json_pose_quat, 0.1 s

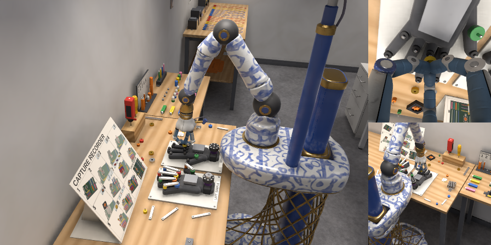R 398 -25 81, 1 0 -100, 14 99 0, 0, tips 0 -6 131, 7 4 131, -7 4 132. Base. Camera 192 1242 1013, 14 -83 -54, -98 -18 3
{"arm": {"position": [0.398, -0.025, 0.081], "rotation": [0.003, 0.069, 0.998, 0.000], "gripper": 0.000, "thumb": [0.000, -0.006, 0.131], "index": [0.007, 0.004, 0.131], "middle": [-0.007, 0.004, 0.132]}, "base": [0.000, 0.000, 0.000]}

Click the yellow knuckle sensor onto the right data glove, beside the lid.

{"arm": {"position": [0.398, -0.025, 0.076], "rotation": [0.002, 0.069, 0.998, 0.000], "gripper": 0.003, "thumb": [0.000, 0.006, 0.122], "index": [-0.010, -0.005, 0.116], "middle": [0.010, -0.006, 0.115]}}
